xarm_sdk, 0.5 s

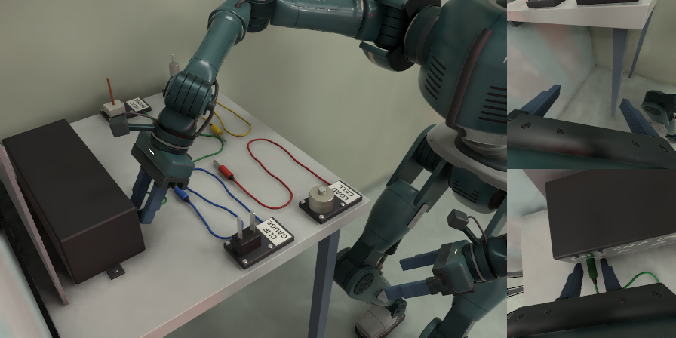R 675 -225 914, 53 -3 -85, -5 -100 0, 32. L 349 84 776, 48 -66 -57, -87 -32 -36, 110. Base. Camera 881 334 1452, -49 -61 -63, -78 63 -1
right.set_servo_cartesian([675.3, -225.4, 914.3, 179.8, -31.8, -2.6])
right.set_gripper_position(249)
left.set_servo_cartesian([349.4, 83.8, 775.7, -147.8, -47.3, -94.5])
left.set_gripper_position(850)
base.move(0.0, 0.0, 0.0)

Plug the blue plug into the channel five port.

right.set_servo_cartesian([649.4, -224.8, 956.9, 179.5, -33.5, -5.4])
right.set_gripper_position(291)
base.move(-0.1, 0.0, 0.0)
